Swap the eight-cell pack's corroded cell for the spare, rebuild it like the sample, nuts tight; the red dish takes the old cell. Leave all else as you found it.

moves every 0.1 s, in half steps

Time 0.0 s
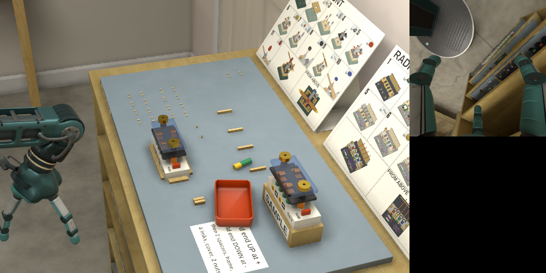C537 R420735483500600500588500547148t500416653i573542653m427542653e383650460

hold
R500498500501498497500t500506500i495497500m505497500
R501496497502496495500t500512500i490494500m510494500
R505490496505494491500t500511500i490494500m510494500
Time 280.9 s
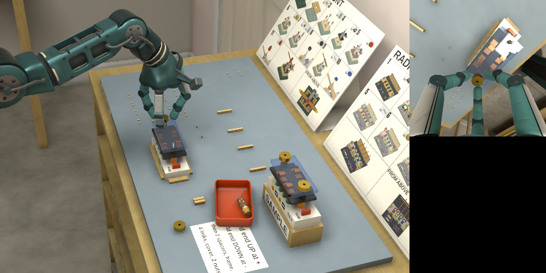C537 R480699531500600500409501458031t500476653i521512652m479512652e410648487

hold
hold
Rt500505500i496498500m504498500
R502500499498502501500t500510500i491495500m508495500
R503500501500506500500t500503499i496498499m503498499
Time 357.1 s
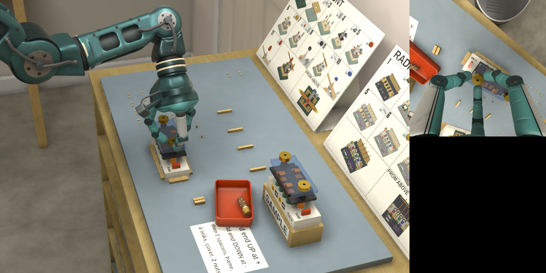C537 R487699510499600500454499589029t500477652i520511652m481511652e424639493

R499500498500396500500t500498500i503502500
R499500498500396500500
R499502498502396499500i500500501
R499502498502394499500
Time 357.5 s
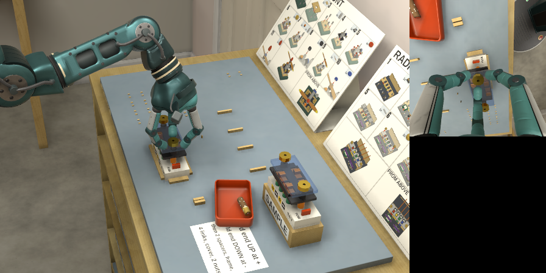C537 R487699510499600500405499531033t500475652i522513652m479512652e414646485

R499500498499394498500
R499500498499402498500
R502500499502440499500
R502500499502478499500
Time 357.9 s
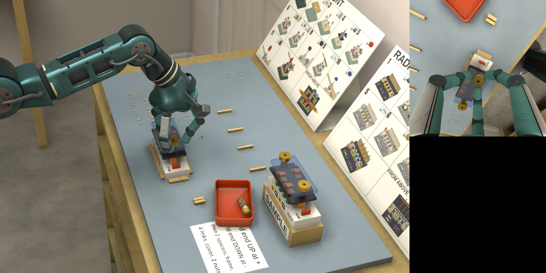C537 R487699510500600500403500476032t500475652i521512653m479512652e410649480

hold
hold
hold
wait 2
R497502499
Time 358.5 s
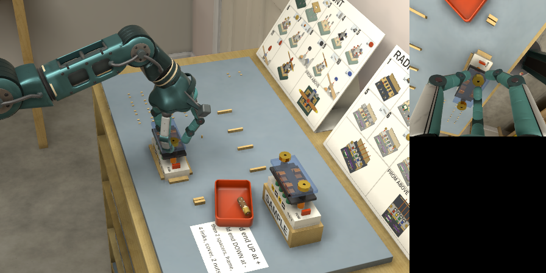C537 R487699510500600500403500475032t500475652i521512653m479512652e410649480

hold
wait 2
Rt500505500i495497500m505497500
R502500499500502500500t500511500i490494500m509495500
R502500499500506500500t500503499i495497498m504498498
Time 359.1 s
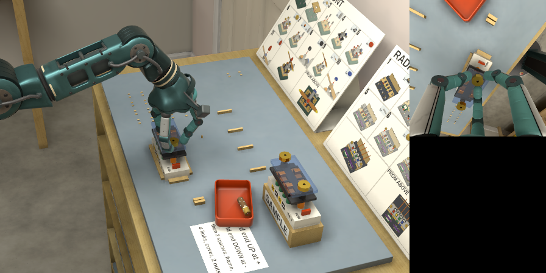C537 R487699510500600500403500476023t500481653i517510653m483510653e410649480

R500500500500516500500t500501500i498499499m501499500
R498500501498550501500t500503499i495497498m504498498
R499498503498586501500t500509497i490494496m510494496
R501498502500602500500t500512495i485492493m514492493
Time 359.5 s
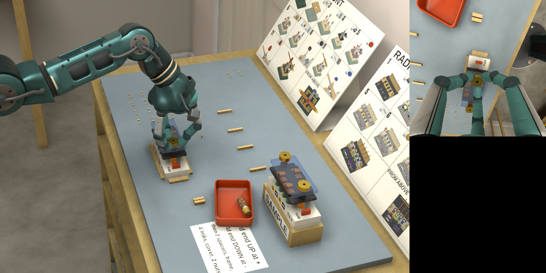C537 R487699510499600499401499511019t500482653i515509652m485509652e411648482

R501498502500606500500t500512494m514492493
R501498502500606500500
R503498501499606498500t500512495
R503498501500604500500
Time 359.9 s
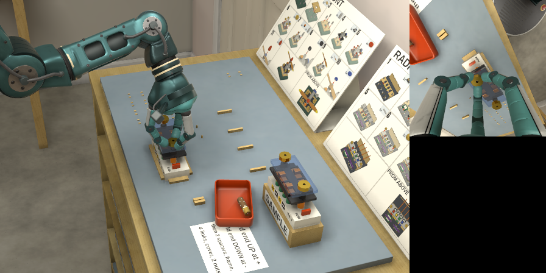C537 R487699510500600500438499578017t500482652i514508652m485508652e419643490

R503498501500604500500
R502498499500606500500
R502498499500598500500
R502498499499562503500
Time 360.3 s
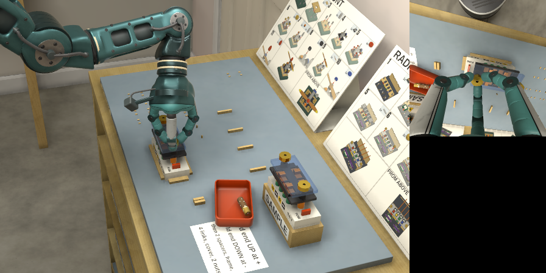C537 R487699510501600500508500600017t500482653i514508652m485508652e431633495

hold
hold
R499498498502500499500
hold
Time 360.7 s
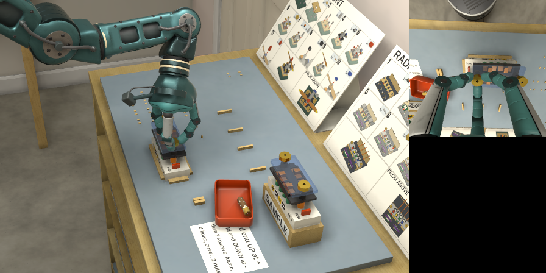C537 R487699510500600499518501598017t500482653i514508652m485508652e433631496

hold
Rt500509496i490493494m509494495
R502498499503496501500t500503499i496498499m503498499
R502498499502492499500t500499500i501500500m499500500
R500498500502484499500t500499500m499501500
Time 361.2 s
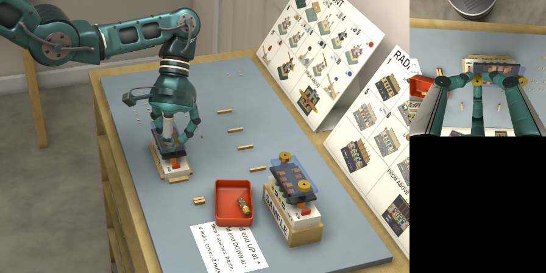C537 R487699510500600500516500599020t500481653i516509653m485509653e433631496

R500500500500450500500t500498499i501501499m499501499
R500502500500414500500t500498499i501501499m498501499
R500502500500398500500t500495500i505503499m495503500
R497500499500396500500
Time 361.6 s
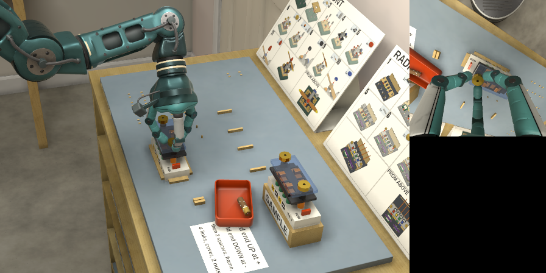C537 R487699510500600500464500593026t500478652i518510652m482510652e424639493

R497500499500394500500i503502500
R497500499500394500500
R499500498500396500500
R499502498500396500500
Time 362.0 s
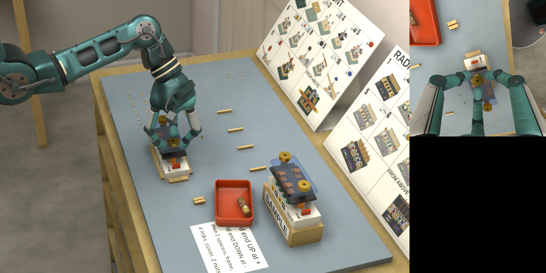C537 R487699510499600500408499540032t500475653i521512652m479512652e414646485

R500502500502396499500
R501500497502402499500
R501498497501438497500
hold
